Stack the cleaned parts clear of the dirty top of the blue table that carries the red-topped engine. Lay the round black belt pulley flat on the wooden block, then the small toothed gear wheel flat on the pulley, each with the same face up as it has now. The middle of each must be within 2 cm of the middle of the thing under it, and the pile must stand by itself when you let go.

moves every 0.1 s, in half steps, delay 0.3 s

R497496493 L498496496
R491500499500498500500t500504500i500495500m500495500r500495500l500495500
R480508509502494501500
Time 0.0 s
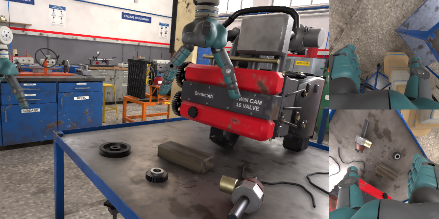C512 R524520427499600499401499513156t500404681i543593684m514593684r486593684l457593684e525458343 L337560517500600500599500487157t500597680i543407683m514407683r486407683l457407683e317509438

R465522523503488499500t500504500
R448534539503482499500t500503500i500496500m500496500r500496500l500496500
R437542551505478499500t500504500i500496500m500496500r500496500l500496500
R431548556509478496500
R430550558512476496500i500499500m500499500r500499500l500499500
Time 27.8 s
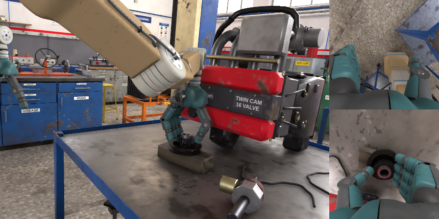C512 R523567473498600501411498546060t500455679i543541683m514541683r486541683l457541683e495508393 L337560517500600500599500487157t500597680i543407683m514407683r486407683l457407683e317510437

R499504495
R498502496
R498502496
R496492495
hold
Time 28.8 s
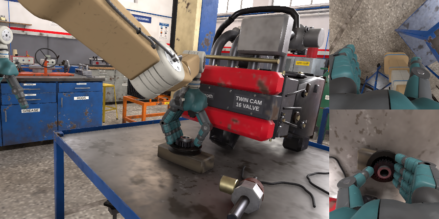C512 R523570473498600501411498546060t500455679i543541683m514541683r486541683l457541683e495509393 L337560517500600500599500487157t500597680i543407683m514407683r486407683l457407683e317510437

R497494498t500507499i500497500m500497500r500497500l500497500
R497494498500500500500t500499500i500501500m500501500r500501500l500501500
Rt500499500i500501500m500501500r500501500
R498494496t500498500i500502500m500502500r500502500l500502500
Rt500498500i500502500m500502500r500502500l500502500
Rt500497500i500503500m500504500r500504500l500503500
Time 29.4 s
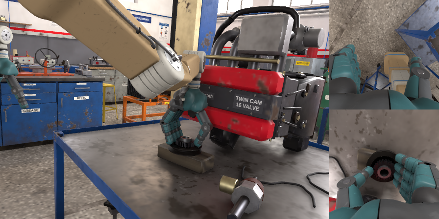C512 R523570473498600501411498546063t500453680i543543684m514543684r486543684l457543684e495509393 L337560517500600500599500487157t500597680i543407683m514407683r486407683l457407683e317510437

Rt500496500
Rt500498500i500503500m500503500l500503500
hold
R498494496t500498501i500503500m500503500r500503500l500503500
R498482496t500494501i500506500m500506500r500506500l500506500
R498464496t500497501i500502500m500502500r500502500l500502500
R492440493501500498500t500493500i500506500m500506500r500506500l500506500
R488420488504500498500t500489500i500511500m500511500r500511500l500511500
R482410475508500495500t500484500i500515500m500515500r500515500l500515500
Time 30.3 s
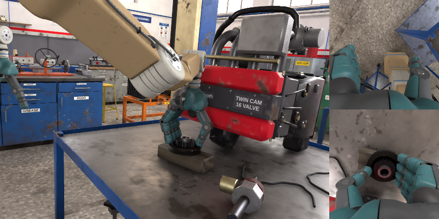C512 R524569473498600501411498546075t500448680i543549683m514549683r486549683l457549683e495509393 L337560517500600500599500487157t500597680i543407683m514407683r486407683l457407683e317510437

R473412463508500495500t500487500
R469428455508502495500
R468444457507500497500i500503500m500503500r500503500l500503500
R473464463503500499500
R481476474502500501500
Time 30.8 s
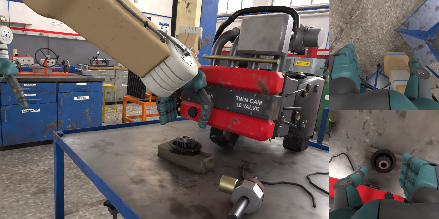C512 R520550468502600506411500546103t500435681i543564684m514564684r486564684l457564684e502506385 L337560517500600500599500487157t500597680i543407683m514407683r486407683l457407683e317510437

R489488487
hold
R498496496
hold
hold
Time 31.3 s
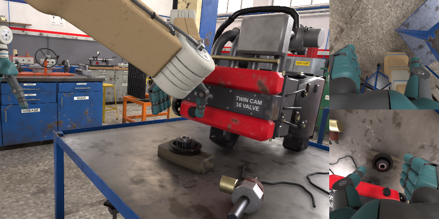C512 R515541460505599510411500546109t500431681i543566684m514566684r486566684l457566684e508505375 L337560517500600500599500487157t500597680i543407683m514407683r486407683l457407683e317509437

hold
hold
R497494498
hold
hold
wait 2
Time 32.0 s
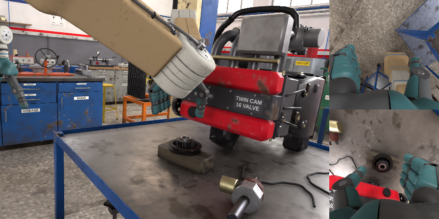C512 R515541460504599509411499546109t500431681i543566684m514566684r486566684l457566684e508505375 L337560517500600500599500487157t500597680i543407683m514407683r486407683l457407683e317510437

R498496496
hold
hold
hold
hold
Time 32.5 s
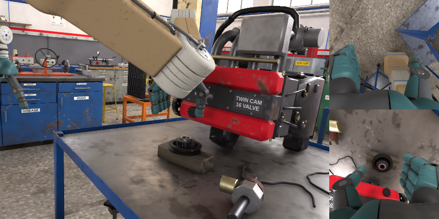C512 R515541460504599509411499546109t500431681i543566684m514566684r486566684l457566684e508505375 L337560517500600500599500487157t500597680i543407683m514407683r486407683l457407683e317510437

hold
hold
hold
hold
hold
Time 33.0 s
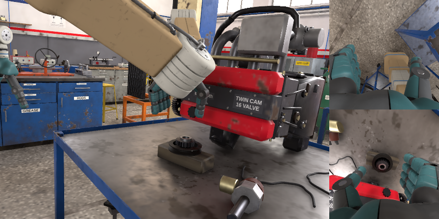C512 R515541460504599509411499546109t500431681i543566684m514566684r486566684l457566684e508505375 L337560517500600500599500487157t500597680i543407683m514407683r486407683l457407683e317510437

done
